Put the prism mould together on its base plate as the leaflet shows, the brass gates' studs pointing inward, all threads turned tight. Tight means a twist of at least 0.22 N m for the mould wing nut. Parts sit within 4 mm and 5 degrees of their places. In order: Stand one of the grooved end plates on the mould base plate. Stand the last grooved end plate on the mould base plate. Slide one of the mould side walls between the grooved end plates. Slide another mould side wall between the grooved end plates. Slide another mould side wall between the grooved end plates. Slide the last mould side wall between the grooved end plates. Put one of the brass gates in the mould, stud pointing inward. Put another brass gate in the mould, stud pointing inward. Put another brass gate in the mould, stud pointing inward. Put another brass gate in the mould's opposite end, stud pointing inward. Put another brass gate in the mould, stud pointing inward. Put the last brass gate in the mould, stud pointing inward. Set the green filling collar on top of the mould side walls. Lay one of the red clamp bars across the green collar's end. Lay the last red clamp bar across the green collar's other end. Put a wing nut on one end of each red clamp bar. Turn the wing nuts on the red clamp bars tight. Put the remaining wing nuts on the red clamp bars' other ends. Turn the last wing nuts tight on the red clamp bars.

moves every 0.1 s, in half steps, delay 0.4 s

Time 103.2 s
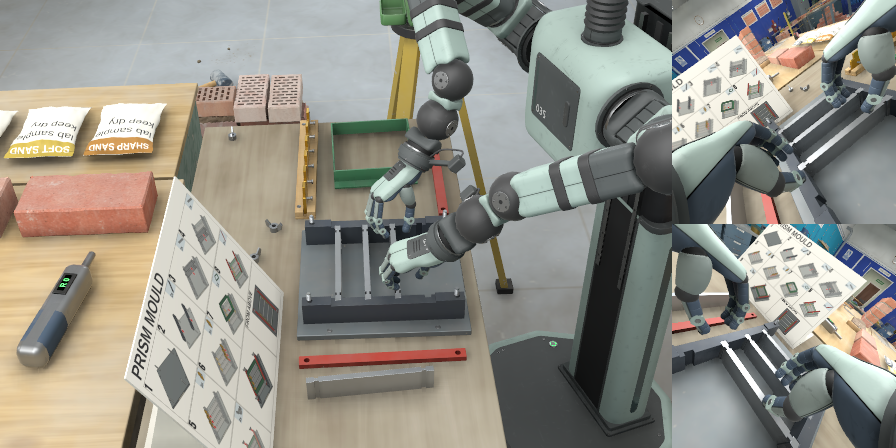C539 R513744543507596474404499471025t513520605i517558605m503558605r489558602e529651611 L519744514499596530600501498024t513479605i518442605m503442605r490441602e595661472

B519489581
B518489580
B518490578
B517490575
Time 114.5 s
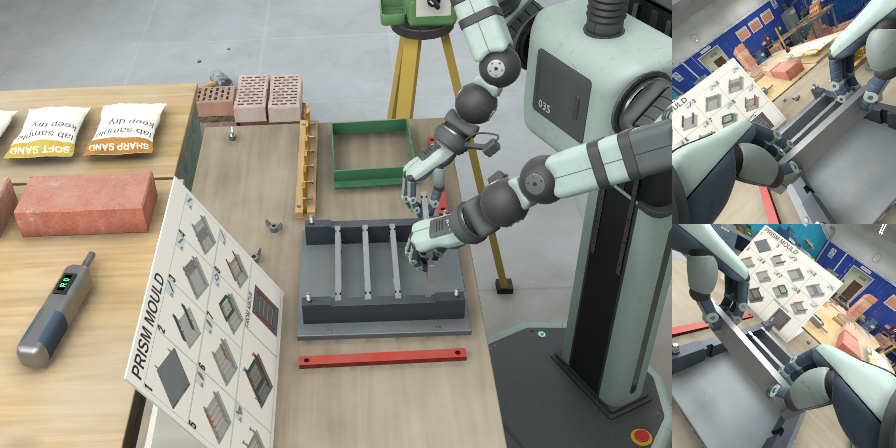C539 R526738550500596472402496483004t515532604i517549605m503547606r490544602e542642606 L526738521498596528599506485004t515470605i521453605m503454605r489457602e608658481

Li500513494
hold
R503496507 Lt496473487i501512495r502507497
hold
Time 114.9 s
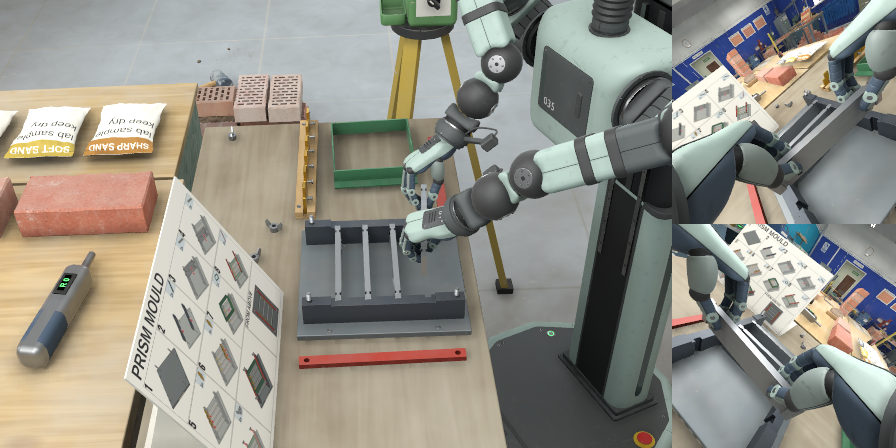C539 R526738554499596472401496487004t514532604i517549605m503547606r490544602e544642610 L525738525500596528598506481004t515470605i517453605m503453605r489457602e606658482

Lt495473487i500513494m501506497
hold
hold
R502510504501496502500t494524488 L505510502500496500500
